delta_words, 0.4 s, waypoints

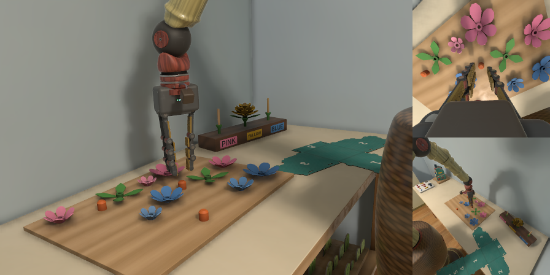R -72 278 829, 0 100 0, 91 0 41, 30. Base. Camera 350, -1 26 97, 100 5 0

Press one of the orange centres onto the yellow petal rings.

R down 8 away 1 B500500500
